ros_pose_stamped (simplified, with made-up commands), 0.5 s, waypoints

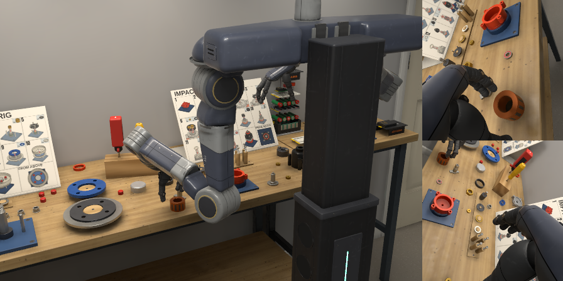R 495 -203 275, 0 -1 -100, 28 96 -1, 96, tips 15 -12 123, 21 106 124, 4 106 125, -13 107 122, -28 104 102. L 365 251 63, 0 1 -100, -54 84 1, 67, tips 15 -6 125, 24 -88 126, 6 -88 125, -10 -40 66, -21 -39 59. Base. Camera -915 649 743, 86 -36 -36, -40 -92 -2
right_pose: {position: {x: 0.4947, y: -0.2031, z: 0.2750}, orientation: {x: 0.142, y: 0.990, z: -0.003, w: 0.001}}
right_gripper: {position: 0.0960}
right_thumb: {thumb_x: 0.0149, thumb_y: -0.0120, thumb_z: 0.1231}
right_index: {index_x: 0.0211, index_y: 0.1056, index_z: 0.1242}
right_middle: {middle_x: 0.0039, middle_y: 0.1063, middle_z: 0.1253}
right_ring: {ring_x: -0.0125, ring_y: 0.1067, ring_z: 0.1216}
right_little: {little_x: -0.0281, little_y: 0.1044, little_z: 0.1022}
left_pose: {position: {x: 0.3648, y: 0.2507, z: 0.0632}, orientation: {x: -0.279, y: 0.960, z: 0.003, w: 0.000}}
left_gripper: {position: 0.0671}
left_thumb: {thumb_x: 0.0151, thumb_y: -0.0058, thumb_z: 0.1245}
left_index: {index_x: 0.0238, index_y: -0.0876, index_z: 0.1256}
left_middle: {middle_x: 0.0061, middle_y: -0.0881, middle_z: 0.1253}
left_ring: {ring_x: -0.0103, ring_y: -0.0403, ring_z: 0.0659}
left_little: {little_x: -0.0214, little_y: -0.0387, little_z: 0.0594}
base: {forward: 0.0000, left: 0.0000, turn_left: 0.000}

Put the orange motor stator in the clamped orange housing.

right_pose: {position: {x: 0.4947, y: -0.2028, z: 0.2747}, orientation: {x: 0.142, y: 0.990, z: -0.003, w: 0.001}}
left_pose: {position: {x: 0.3651, y: 0.2332, z: 0.0634}, orientation: {x: -0.229, y: 0.973, z: 0.001, w: 0.001}}
left_gripper: {position: 0.0673}
left_thumb: {thumb_x: 0.0153, thumb_y: -0.0057, thumb_z: 0.1245}
left_index: {index_x: 0.0231, index_y: -0.0878, index_z: 0.1256}
left_middle: {middle_x: 0.0061, middle_y: -0.0883, middle_z: 0.1253}
left_ring: {ring_x: -0.0105, ring_y: -0.0404, ring_z: 0.0661}
left_little: {little_x: -0.0210, little_y: -0.0386, little_z: 0.0592}
base: {forward: -0.0001, left: 0.0001, turn_left: 0.000}
